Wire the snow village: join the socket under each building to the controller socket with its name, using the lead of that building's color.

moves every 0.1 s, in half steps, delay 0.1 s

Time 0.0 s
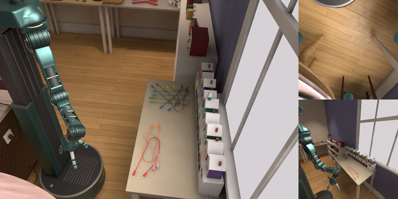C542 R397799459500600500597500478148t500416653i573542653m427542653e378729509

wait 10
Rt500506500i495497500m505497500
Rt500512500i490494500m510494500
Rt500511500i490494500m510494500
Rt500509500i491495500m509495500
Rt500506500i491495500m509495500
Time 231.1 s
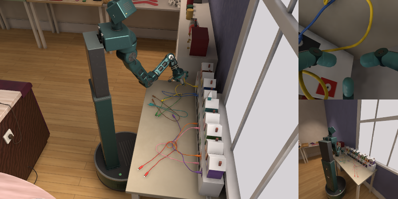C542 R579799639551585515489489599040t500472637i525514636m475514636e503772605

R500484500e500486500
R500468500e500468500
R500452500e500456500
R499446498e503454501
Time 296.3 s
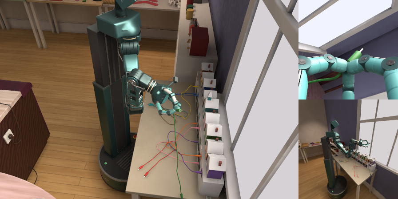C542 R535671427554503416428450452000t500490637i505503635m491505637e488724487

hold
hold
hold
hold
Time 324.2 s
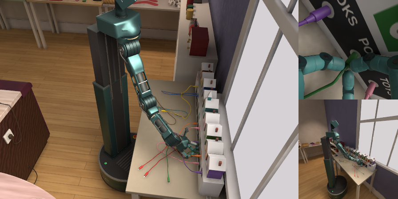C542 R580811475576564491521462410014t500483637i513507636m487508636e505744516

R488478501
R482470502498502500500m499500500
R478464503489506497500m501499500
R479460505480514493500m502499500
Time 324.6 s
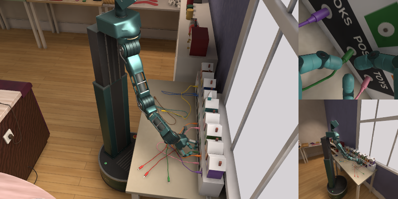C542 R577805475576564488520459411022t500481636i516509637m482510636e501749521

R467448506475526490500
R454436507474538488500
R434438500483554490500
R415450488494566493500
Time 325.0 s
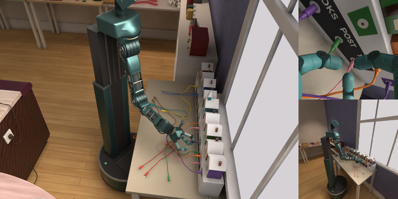C542 R567794476573555459494445417021t500481636i516509637m483510637e488757540

R403466466503572495500
R404480445509574496500
R416502428517572496500
R429522419524570496500
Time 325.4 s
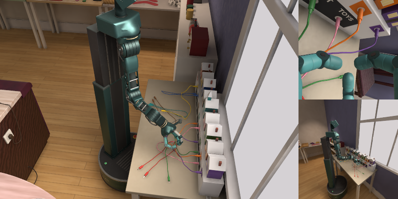C542 R550789467550556434457449425021t500481636i516509637m484510637e482759549

R446542414530568497500
R460558419533562500500
R477564432533554502500
R487562446532544503500
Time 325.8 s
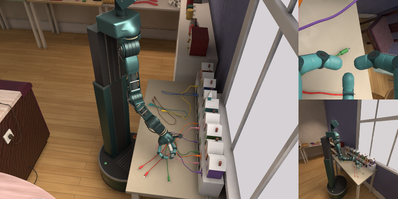C542 R538800449516572433424466445021t500481636i516509637m484510637e487757538

R495554462528534504500
R498544474524524504500
R499526488515514502500
hold
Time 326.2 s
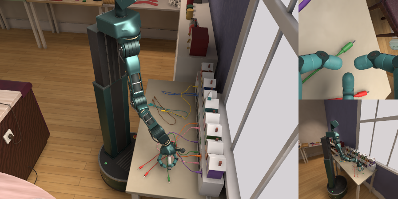C542 R537809443503582443415472455021t500481636i516509637m484510637e491754529

hold
hold
R503510489
R506522476
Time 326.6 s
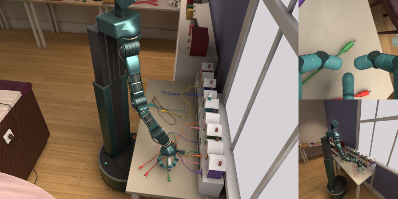C542 R537810443502583444415472456021t500481636i516509637m484510637e492753527

R506532468
R505536470
R503538479
R501534489
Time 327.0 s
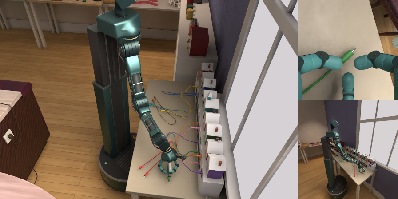C542 R538817437502583444415472456021t500481636i516509637m484510637e494750521

R501526498
R502516500
hold
R500504500
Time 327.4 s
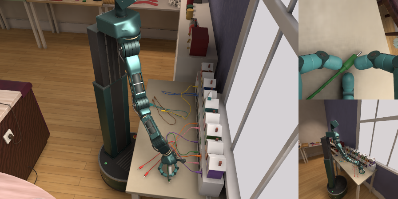C542 R538822436502583444415472456021t500481636i516509637m484510637e496748518

hold
hold
R498502500500498500500t500502500i497499500m502499500
R498504499t500505500i496497500m504497500
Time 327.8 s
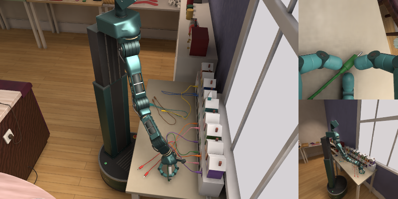C542 R538822436502583444415472456021t500481636i516509637m484510637e496748518

R498504499
R500504500t500504500i495497500m504498500
R500504500t500504500i495497500m504498500
Rt500504500m504498500
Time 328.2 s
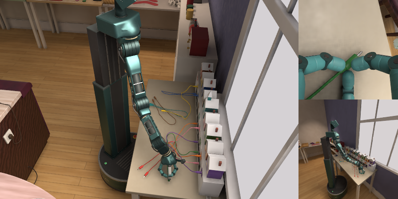C542 R538822436502583444415472455010t500487636i511506637m488507636e495748517

Rt500499500i499499500m501500500
R500502500t500501498i497498497m504498497
R500496500t500502498i496498497m504498496
R500488500t500503498i496497497m504497497
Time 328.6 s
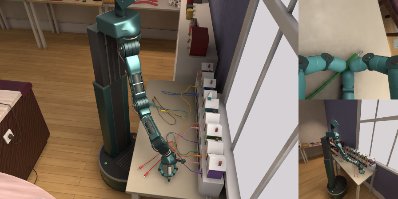C542 R538822436503583444415472455007t500487636i509505636m489506636e495748517

R500474500t500504498m505497497
R500468500m505497497
R500476500t500505497i498499500m505497496
R500490500i497498499m505497496
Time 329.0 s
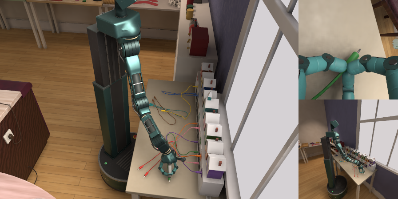C542 R538817436503583444415472455003t500489636i506503633m491505636e495749519

hold
Rm506497496
hold
hold
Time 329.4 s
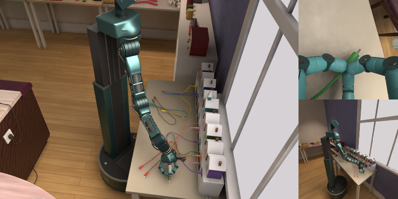C542 R538817436503583444415472455002t500489636i505503633m491505636e495749519

hold
R500496500
R500484500e500484500
R500468500e500466500
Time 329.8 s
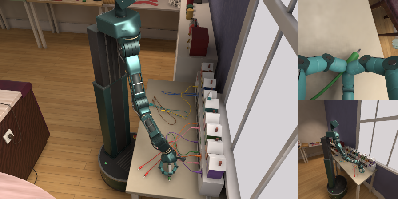C542 R538816436503583444415472455002t500489636i505503633m491505636e495749519

R500452500e500454500
R500444500e500454500
R500446500e500456500
R500452500e500456500
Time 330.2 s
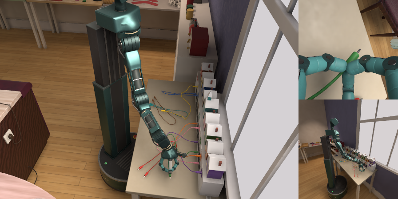C542 R538805436503583444415472455002t500489636i505503633m491505636e494739519

R500456500e500456500
R500458500e500456500
R500462500e500456498
R500470500e501454498
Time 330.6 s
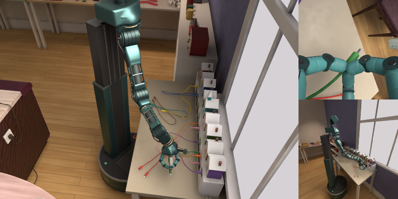C542 R538797436503583444415472455002t500489636i505503633m491505636e494733519

hold
R500496500
hold
hold
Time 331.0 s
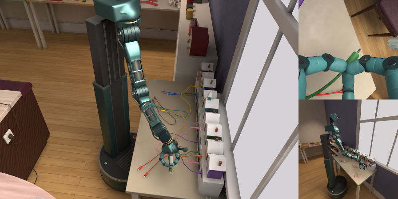C542 R538795436503583444415472455002t500489636i505503633m491505636e495727519

hold
hold
R503478522487484499500t500505497i496498498m507496495
R508454550474468496500t500507496i495497497m509495494
R514444581467450498500i494497496m510494493
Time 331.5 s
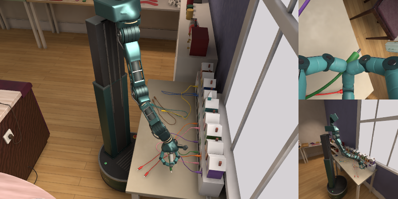C542 R539790440509578438420469449002t500489636i505503633m491505636e491731527

R522444600465440500500t500508494i493496495m511494491
R533468616472430505500t500510494i491495494m513493490
R542494619482424509500t500510493i491495493m513492489
R553512615490422509500
